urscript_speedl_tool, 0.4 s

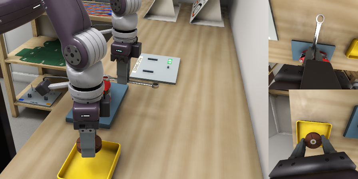R -83 434 487, -1 100 0, -7 0 100, 53. L -16 414 746, -1 100 0, -26 0 -97, 13. Base. Camera 517, 2 52 86, 100 -4 0

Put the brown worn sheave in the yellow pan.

speedl(in_tool([0.000, 0.000, 0.000, 0.00, 0.00, 0.00]), a=5) # right
rq_move(137) # right
speedl(in_tool([-0.001, 0.001, 0.023, 0.00, 0.00, 0.00]), a=5) # left
rq_move(255) # left
set_base([0.000, 0.000, 0.000])
